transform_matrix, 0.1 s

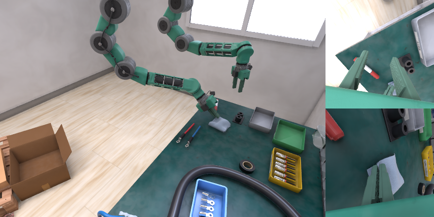R 454 74 785, 70 22 -68, 69 4 72, 3. L 446 286 888, 9 1 -100, 84 -53 7, 50. Base. Camera 767 -789 1439, -54 62 -57, 74 67 3
right matrix: -0.187 0.693 0.696 0.454 0.974 0.041 0.221 0.074 0.125 0.720 -0.683 0.785; gripper: 0.003
left matrix: 0.531 0.843 0.087 0.446 0.846 -0.534 0.013 0.286 0.057 0.067 -0.996 0.888; gripper: 0.050
base: 0.000 0.000 0.000

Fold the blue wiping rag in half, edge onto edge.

right matrix: -0.174 0.693 0.699 0.455 0.977 0.032 0.212 0.077 0.125 0.720 -0.683 0.786; gripper: 0.004
